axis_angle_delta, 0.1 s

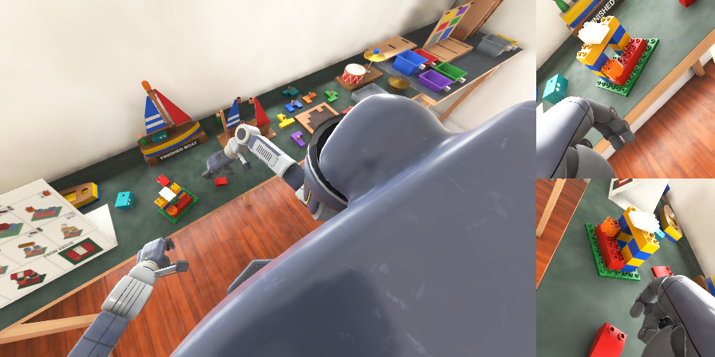R 495 -206 41, 7 12 -99, 49 86 14, 34, tips 15 13 110, 15 81 111, 6 44 74, -10 40 66, -22 39 60. L 379 98 44, 0 0 -100, -91 42 0, 42, tips 15 -18 124, 24 -75 125, 6 -76 125, -10 -41 66, -21 -39 60. Base. Camera 78 -49 725, 34 -37 -87, -73 -68 0

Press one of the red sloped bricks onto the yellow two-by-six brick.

right position: 0.0 0.0 0.0; rotation: -0.55 0.73 -0.40 0.1; gripper: 3.4; thumb: 0.0 0.0 0.0; index: 0.1 0.0 -0.1; middle: 0.0 0.0 0.0; ring: 0.0 0.0 0.0; little: 0.1 0.0 0.0
left position: 0.0 0.0 0.0; rotation: -0.56 0.31 0.77 0.2; gripper: 4.2; thumb: 0.0 0.0 0.0; index: 0.0 0.0 0.0; middle: 0.0 -0.1 0.0; ring: 0.0 0.0 0.0; little: -0.1 0.0 0.0
base: 0.0 0.0 0.0
